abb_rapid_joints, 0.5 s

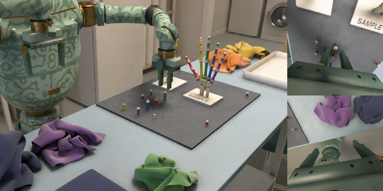R joints 126 44 -89 126 -104 115 -135, 381 -156 1040, 0 0 -100, 0 -100 0, 110. L joints 102 51 -93 96 -123 104 -76, 539 281 890, 1 0 -100, 100 2 1, 32. Torso joints 241. Base. Camera 1238 -661 1391, -59 68 -43, 75 66 2
T_ROB_R: MoveAbsJ [125.8,44.0,-89.0,126.2,-104.2,115.1,-135.1], vmax, fine, tool0;
T_ROB_R: g_MoveTo 110.0;
T_ROB_L: MoveAbsJ [102.0,51.0,-93.4,96.3,-123.4,104.1,-76.3], vmax, fine, tool0;
T_ROB_L: g_MoveTo 32.3;
Set_torso [240.9];
Set_base [0.0,0.0,0.0];

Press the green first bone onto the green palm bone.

T_ROB_L: MoveAbsJ [97.5,51.0,-93.5,95.7,-124.8,99.0,-74.2], vmax, fine, tool0;
T_ROB_L: g_MoveTo 26.3;
Set_base [0.0,-0.2,0.0];
